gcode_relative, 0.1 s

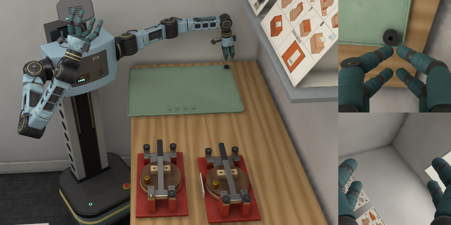R 349 -66 627, -25 61 75, 29 -70 66, 99, tips 19 -58 131, 19 58 131, -19 58 131, -19 -58 131. L 187 819 81, 8 15 -99, -89 46 0, 3, tips 19 10 131, 19 -9 131, -19 -10 131, -19 10 131. Base. Camera 1653 -601 1282, -64 44 -63, 57 82 0

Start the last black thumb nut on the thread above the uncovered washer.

T2 G91 G1 X1.4 Y1.1 Z-5.8
